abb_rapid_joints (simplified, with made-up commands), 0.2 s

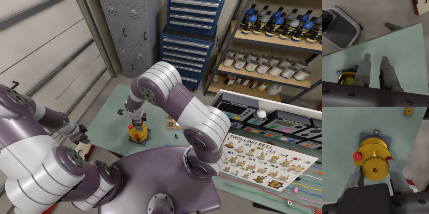R joints -40 21 34 99 0 26 140, 337 41 219, 0 0 -100, -98 18 0, 50. L joints 32 6 39 113 0 21 -91, 304 341 240, 0 0 -100, 87 50 1, 22. Torso joints 893. Base. Camera 10 -13 896, 53 -12 -84, -22 -98 0
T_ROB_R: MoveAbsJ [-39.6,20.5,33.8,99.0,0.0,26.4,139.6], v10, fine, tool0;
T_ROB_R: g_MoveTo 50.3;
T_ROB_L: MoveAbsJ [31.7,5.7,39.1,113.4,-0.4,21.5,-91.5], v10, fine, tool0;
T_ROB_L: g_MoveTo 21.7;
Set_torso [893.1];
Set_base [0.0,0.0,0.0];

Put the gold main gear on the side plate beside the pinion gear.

T_ROB_R: MoveAbsJ [-39.5,22.8,35.0,98.0,0.0,23.7,139.6], v100, fine, tool0;
T_ROB_R: g_MoveTo 40.2;
Set_base [-0.1,-0.1,0.0];
